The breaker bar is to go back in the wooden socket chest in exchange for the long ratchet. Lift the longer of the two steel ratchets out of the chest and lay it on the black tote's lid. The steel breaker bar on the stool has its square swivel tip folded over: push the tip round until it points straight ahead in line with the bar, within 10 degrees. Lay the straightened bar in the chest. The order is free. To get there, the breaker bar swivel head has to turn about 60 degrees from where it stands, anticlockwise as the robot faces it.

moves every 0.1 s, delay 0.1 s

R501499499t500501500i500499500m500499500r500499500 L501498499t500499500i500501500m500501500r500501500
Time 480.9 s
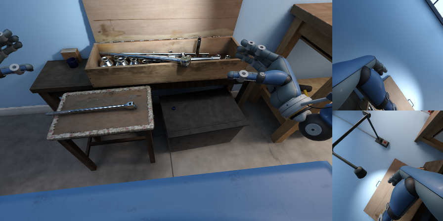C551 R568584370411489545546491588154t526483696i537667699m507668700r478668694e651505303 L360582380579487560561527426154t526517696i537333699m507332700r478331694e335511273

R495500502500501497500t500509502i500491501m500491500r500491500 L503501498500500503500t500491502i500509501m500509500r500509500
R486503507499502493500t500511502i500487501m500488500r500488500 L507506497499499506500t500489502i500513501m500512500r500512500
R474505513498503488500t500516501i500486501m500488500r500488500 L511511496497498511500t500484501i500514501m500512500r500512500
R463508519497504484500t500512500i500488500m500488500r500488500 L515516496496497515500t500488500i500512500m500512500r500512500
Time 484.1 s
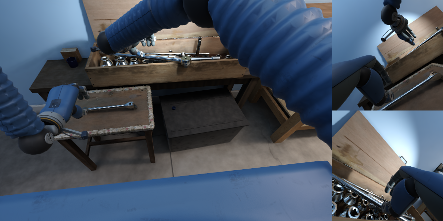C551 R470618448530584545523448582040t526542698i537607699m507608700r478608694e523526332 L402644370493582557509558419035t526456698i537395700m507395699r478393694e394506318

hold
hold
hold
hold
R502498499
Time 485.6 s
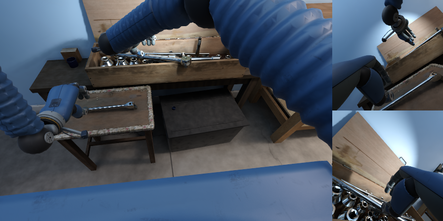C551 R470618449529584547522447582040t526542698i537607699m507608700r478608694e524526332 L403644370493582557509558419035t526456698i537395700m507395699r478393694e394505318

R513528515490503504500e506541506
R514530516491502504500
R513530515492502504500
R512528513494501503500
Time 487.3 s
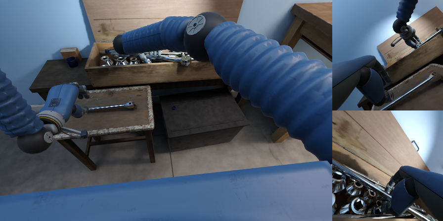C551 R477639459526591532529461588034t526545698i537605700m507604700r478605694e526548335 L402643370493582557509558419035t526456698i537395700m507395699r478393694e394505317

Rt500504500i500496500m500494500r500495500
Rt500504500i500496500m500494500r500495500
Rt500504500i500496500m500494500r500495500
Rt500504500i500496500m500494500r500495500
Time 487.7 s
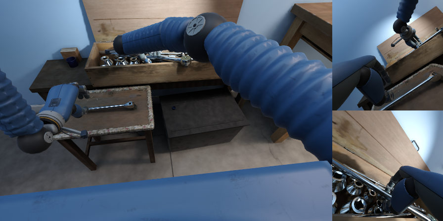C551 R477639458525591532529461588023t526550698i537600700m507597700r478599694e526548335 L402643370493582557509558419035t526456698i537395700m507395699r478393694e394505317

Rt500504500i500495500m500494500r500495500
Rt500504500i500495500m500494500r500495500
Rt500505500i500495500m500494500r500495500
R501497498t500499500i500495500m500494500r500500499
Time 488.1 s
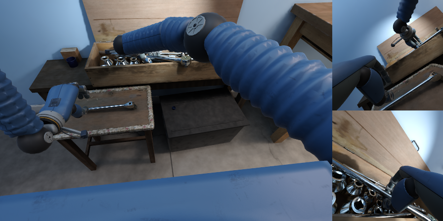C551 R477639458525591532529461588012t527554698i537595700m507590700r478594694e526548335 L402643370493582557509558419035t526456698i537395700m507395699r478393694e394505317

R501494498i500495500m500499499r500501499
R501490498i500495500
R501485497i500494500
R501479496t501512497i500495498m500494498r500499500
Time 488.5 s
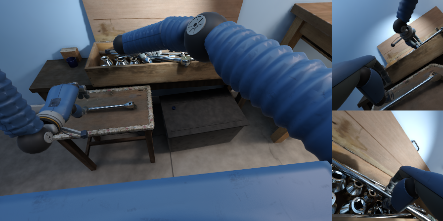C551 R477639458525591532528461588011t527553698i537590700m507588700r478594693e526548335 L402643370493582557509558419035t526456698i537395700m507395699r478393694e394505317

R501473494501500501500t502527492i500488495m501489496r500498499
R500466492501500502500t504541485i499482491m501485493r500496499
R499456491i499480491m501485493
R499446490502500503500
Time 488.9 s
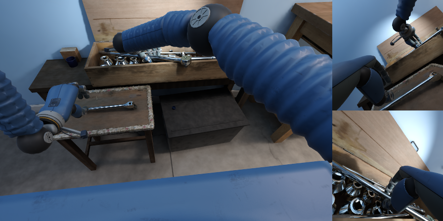C552 R477637456525592532528462588012t527551699i537589700m507589701r478593693e528543335 L402643370493582557509558419035t526456698i537395700m507395699r478393694e394504316

R498434489502501503500m501487494r501497499
R498435489501501504500
R498439490501501504500
R498445491501501504500
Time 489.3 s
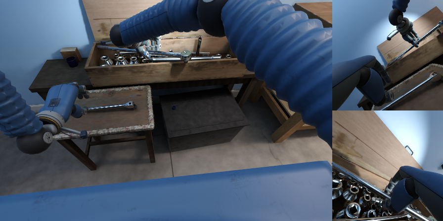C552 R476625453522591534529460587011t528551699i537589700m507587700r478591693e532531336 L402643369493582557509558419035t526456698i537395700m507395699r478393694e394504317

R500453492
R500460494501500503500
R500469495
hold
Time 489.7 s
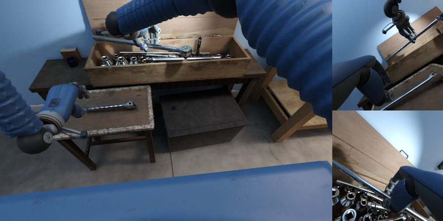C552 R475614451520592535531461587011t528551699i537589700m507587700r479590692e536522336 L403643370493582557509558419035t526456698i537395700m507395699r478393694e394504317

hold
R501486499
hold
hold
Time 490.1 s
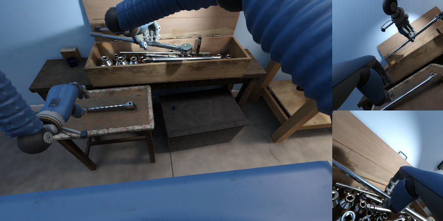C552 R475611451519592535531461587011t528551699i537589699m507587701r479591693e537520336 L402643370493582557509558419035t526456698i537395700m507395699r478393694e394504317

hold
hold
R500488497499500501500
hold
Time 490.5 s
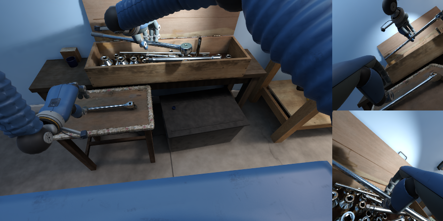C552 R475611451519592535531460587011t528551699i537589699m507587701r479591693e536520336 L402643370493582557509558419035t526456698i537395700m507395699r478393694e394504317

hold
hold
hold
R505490495
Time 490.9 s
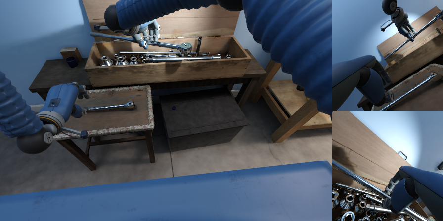C552 R475610451519592534531461587011t528551699i537589699m507587701r479591693e537519336 L402643370493582557509558419035t526456698i537395700m507395699r478393694e394504317

R511490492
R518490489
R524490486
R530490483499499501500
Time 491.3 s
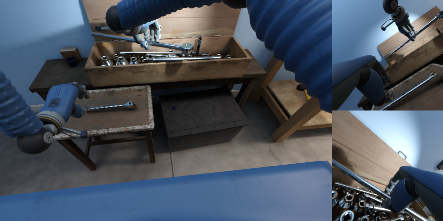C552 R477610450519592535531461587011t528551699i537589699m507587701r479591693e539517336 L403643369493582557509558419035t526456698i537395700m507395699r478393694e394504317

R537490480498498501500
R544490476
R551490473497497500500
R556491470496497500500e555479503 L501498498500500500500
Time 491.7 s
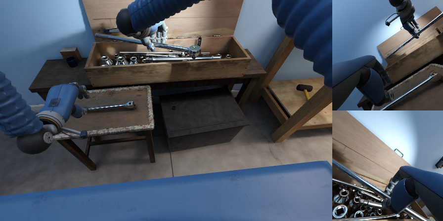C552 R487611445517592536529461587011t528551699i537589699m507587701r479590692e549510337 L402643370493582557509558419035t526456698i537395700m507395699r478393694e394504317

R561491468496497500500e560480501
R564491466496497500500e562481498
R566491465496497500500e563480494
R567491464495496500500e563480490
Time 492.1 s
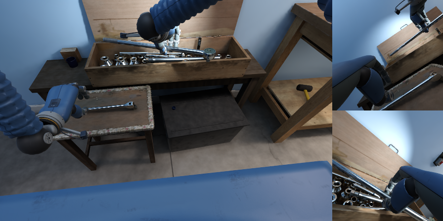C552 R503611436516592535526462589011t528551699i537589699m507587701r479591693e568503336 L402644369494582557509558419035t526456698i537395700m507395699r478393694e393505317

R567491465495496500500e563482487
R567493466495496501500e563485485
R567496468495496501500e561491484
R566500471495496501500e561496483
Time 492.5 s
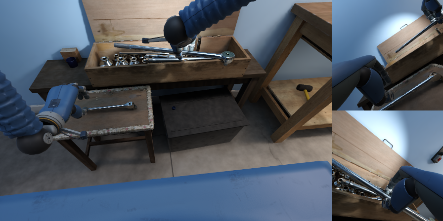C552 R522611427514593534522464591011t528551699i537589700m507587701r479591693e588496333 L402644369494582557509558419035t526456698i537395700m507395699r478393694e393505317

R566504475495496500500e559500482
R565508479496496500500e556506483
R564513483496496500500e552510483
R562517488496496500500e549514484
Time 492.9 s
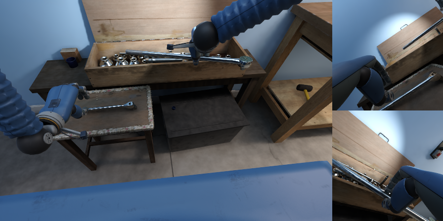C551 R542615419512594532517467593011t528551699i537589700m507587701r479591693e607495327 L402644370494582557509558419035t526456698i537395700m507395699r478393694e392505317

R561522492496496500500e546519485
R560527496496496500500e542523487
R559530500496496500500e540528488
R556534501497495501500e536529489
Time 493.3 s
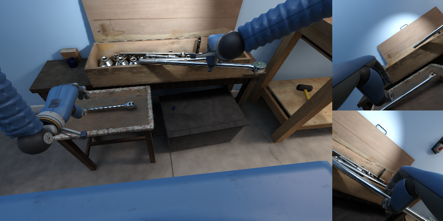C551 R560624417511595529513469594011t528552699i537589700m507587701r479591693e624500321 L402644370494582557509558419035t526456698i537395700m507395699r478393694e392505317

R554536503497495501500e531531491
R549539502497494501500e525532494
R543542502497494500500e521535497
R536545501497494500500e515537501
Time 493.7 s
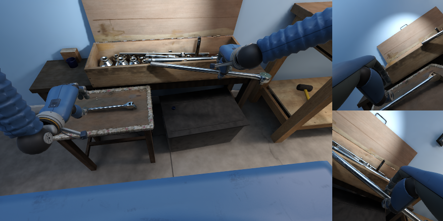C551 R577637418508596527508473596011t529552699i537589699m507588701r479590692e636509317 L402644370493582557509558419035t526456698i537395700m507395699r478393694e392505317

R530547501497493500500e509539505
R523551500497493500500e503541509
R517553500497492500500e500544511
R510557500497492501500e495547514
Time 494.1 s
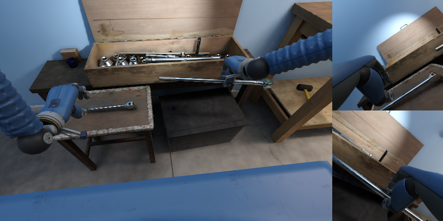C551 R587655419506597523501476597011t529552699i537590700m507587701r479590692e641520316 L401644370493582557509557419035t526456698i537395700m507395699r478393694e392505317

R504559499497491501500e493552515
R500559499497492502500e492548513
R497558498497492502500
R494555498497493502500
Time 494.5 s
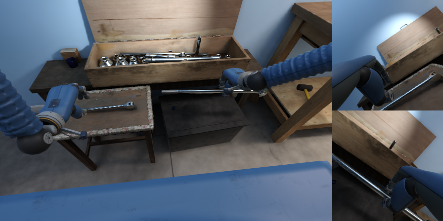C551 R590676419504598520493481598011t529552699i537590700m507587701r479590692e641533320 L401644370493582557509558419035t526456698i537395700m507395699r478393694e392505317

R492553498498493501500
R489549497498495501500
R487545498499496501500
R485540497
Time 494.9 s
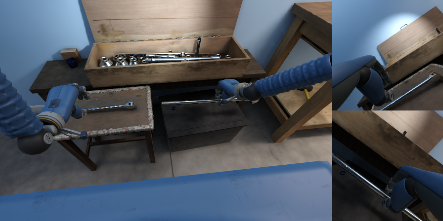C551 R589695419501599516485484598011t529552699i537590700m507587701r479590692e637548323 L401644370493582557509558419035t526456698i537395700m507395699r478393694e392506317

R484534498500498501500
R484526498
R484520498
R484514498
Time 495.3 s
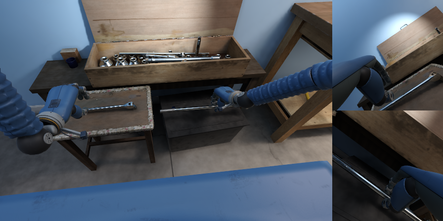C552 R586710418501599515482485597011t529552699i537590700m507587701r479590692e633560325 L401644370493582557509558419035t526456698i537395700m507395699r478393694e392506317

R485511498
R489505498
hold
R497492499
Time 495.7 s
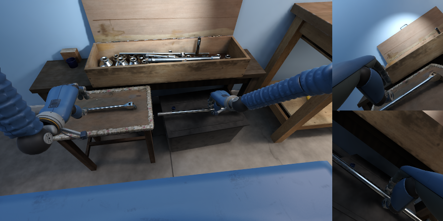C551 R582717418500599515482485597011t529552699i537590700m507587701r479590692e629566326 L401644370493582557509557419035t526456698i537395700m507395699r478393694e392506317

L499498499
hold
hold
hold
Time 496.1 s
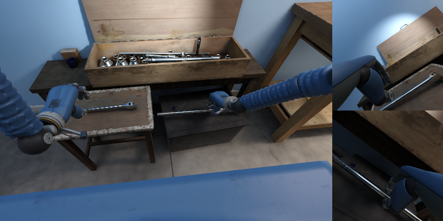C551 R581718418500599516483484597011t529552699i537590700m507587701r479590692e629567326 L401644370493582557509558419035t526456698i537395700m507395699r478393694e392506317

hold
R499490500
R498490500
hold
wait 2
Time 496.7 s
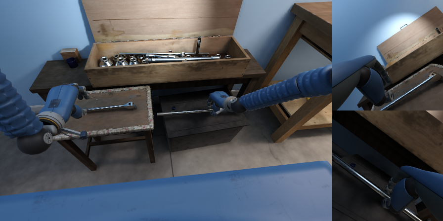C551 R581718418500599516483485597011t529552699i537590700m507587701r479590692e628568326 L401644370493582557509558419035t526456698i537395700m507395699r478393694e392505317

hold
R500492499e499503501
R499496499500500499500
R499500499
R498503499500500498500
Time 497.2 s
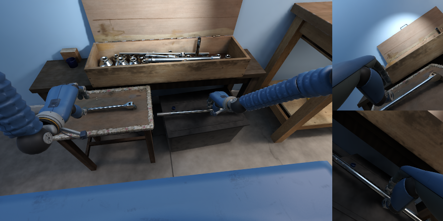C551 R581719418500599516483485597011t529552699i537590700m507587701r479590692e628568326 L401643370493582557509558419035t526456698i537395700m507395699r478393694e392505317

R497504499
R498505499500500498500
R498506498
R498505499500500498500
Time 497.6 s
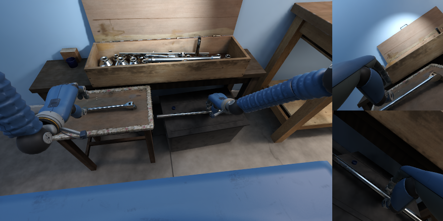C551 R580723418502599515482485597011t529552699i537590700m507587701r479590692e626571326 L401643370493582557509558419035t526456698i537395700m507395699r478393694e392505317

R498503499
R498502498
hold
hold
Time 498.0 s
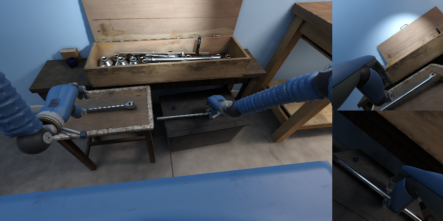C552 R580727418504599515482485597011t529552699i537590700m507587701r479590692e623575327 L401643370493582557509558419035t526456698i537395700m507395699r478393694e392505317

hold
R499490499
hold
hold
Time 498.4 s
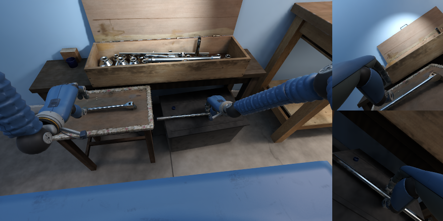C551 R580728418504599516482485597011t529552699i537590700m507587701r479590692e623576327 L401643370493582557509558419035t526456698i537395700m507395699r478393694e392505317

hold
R500497500501500499500t501530490i499485494m500491495 L498503503496500498500
Rt500510497i500495498m500497498r500499500 L497508507492501496500
Rt500499500i500501500m500501500r500501500 L495514512487501494500
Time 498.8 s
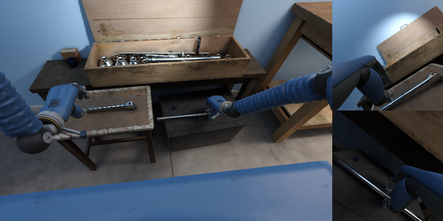C551 R580728419504599516482485597011t529552699i537590700m507588701r479590692e623576327 L401644370494583556510556418035t526456698i537395700m507395699r478393694e392505317

R501496499t500498500i500502500m501502500r500502500 L493518516484502493500
R500496497t500498500i500502500m501502500r500504500 L492521518481502492500
Rt500498499i500502499m500502499r500505500 L491522520479502491500
R500499493t499492499i500510499m500511499r500513501 L492523520479501491500
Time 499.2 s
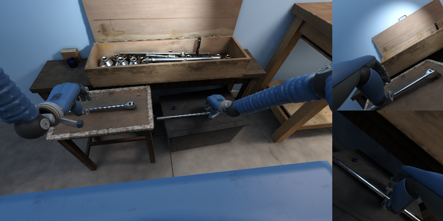C551 R580727421504598517482484597022t529548699i537596701m507594703r479593693e622576328 L400651375502591542511541410036t526456698i537395700m507395699r478393694e391500315

R500500491t498485499i499515498m500518497r500514500 L492522518481501492500
Rt498490500i499518498m500518497r499515501 L493521515484500493500
R501499494t499496499i500511499m500513497 L495519512488500495500
R501498497t499501500i500502501m500503499 L497518509493500497500
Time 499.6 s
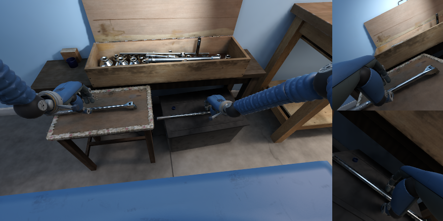C551 R580727420504598517482484597052t527536698i537614699m507613700r478610693e623575328 L399659379511597522513520403036t526456698i537395700m507395699r478393694e388496312

Ri500497501m500498500 L499517506
R500497498 L501516504
Rt500501500i500498500 L502515502
L502513502
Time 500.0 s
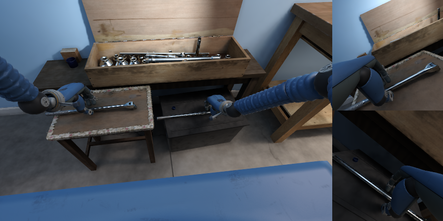C551 R580726419504599517482484597050t527537698i537613700m507613699r478612694e623575328 L399665381513598517513515402036t526456698i537395700m507395699r478393694e386500313

L502510501
L501506500500500500500
hold
hold
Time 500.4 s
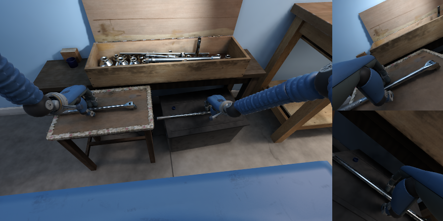C551 R580726419504599516482485597049t527537698i537612700m507613699r478612694e623575328 L399668382512598517513516402036t526456698i537395700m507395699r478393694e386504315

hold
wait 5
R499488500t500505500i500496500m500496500r500495500 L500500500t500495500i500505500m500504500r500505500
R497477501
R495463501t500505500i500495500m500496500r500495500 L500501500t500495500i500505500m500504500r500505500
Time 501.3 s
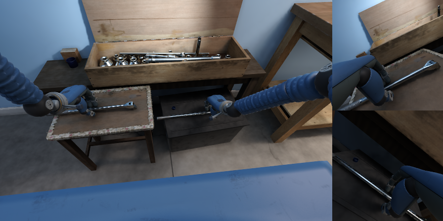C551 R580726419504599516482485597045t527540698i537610700m507611699r478610694e623574328 L399668382512598517513515402031t527454698i537397700m507397699r478396694e386504315

R492455500500500500500t500504500i500495500m500496500r500495500e506467505 L500501499t500496500i500505500m500504500r500505500
R485449497501500501500t500504500m500496500r500495500e506462505 L500501499t500496500i500505500m500504500r500505500
R478445494502500501500t500504500i500495500m500496500r500495500e506461504 L500502499t500496500i500505500m500504500r500505500
R468444489503500502500t499504500i500495500m500496500r500495500e504463504 Lt500496500i500505500m500504500r500505500
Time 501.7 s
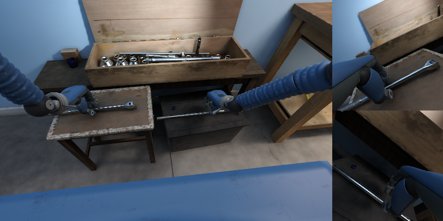C551 R577713419504598518482483597034t527545698i537604700m507605699r478603694e626565329 L399669382512598517513515402021t527449698i537403700m507402699r478402694e387504315

R460444484504500502500t499504500i500495500m500496500r500495500e502467504 Lt500496500i500505500m500504500r500505500
R453445480505500502500t500504500i500495500m500496500r500495500e499472504 Lt500495500i500505500m500504500r500505500
R448446478506499502500t500504500i500495500m500496500r500495500 Lt499500500i500501500m500504501r500501500
R445447476506499502500t500505500i500495500m500496500r500495500 Lm500504500r500499500
